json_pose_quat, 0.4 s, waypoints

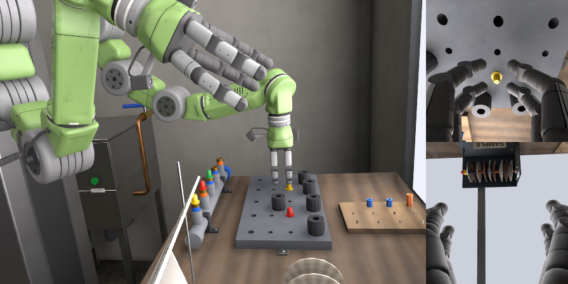R 568 -362 367, 82 0 -57, 0 100 0, 126, tips 18 -74 147, 18 74 147, -18 74 147, -18 -74 147. L 580 143 40, 0 0 -100, -2 100 0, 27, tips 18 21 147, 18 -22 147, -18 -21 147, -18 22 147. Base. Camera 613 -794 409, -22 94 -26, 97 20 -10
{"right": {"position": [0.568, -0.362, 0.367], "rotation": [0.462, 0.000, 0.887, -0.001], "gripper": 0.126, "thumb": [0.018, -0.074, 0.147], "index": [0.018, 0.074, 0.147], "middle": [-0.018, 0.074, 0.147], "ring": [-0.018, -0.074, 0.147]}, "left": {"position": [0.580, 0.143, 0.040], "rotation": [0.000, 0.008, -1.000, 0.000], "gripper": 0.027, "thumb": [0.018, 0.021, 0.147], "index": [0.018, -0.022, 0.147], "middle": [-0.018, -0.021, 0.147], "ring": [-0.018, 0.022, 0.147]}, "base": [0.000, 0.000, 0.000]}

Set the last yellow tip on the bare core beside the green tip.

{"left": {"position": [0.580, 0.143, 0.020], "rotation": [-0.003, 0.004, -1.000, 0.000], "gripper": 0.012, "thumb": [0.018, 0.013, 0.147], "index": [0.018, -0.014, 0.147], "middle": [-0.018, -0.014, 0.147], "ring": [-0.018, 0.013, 0.147]}}
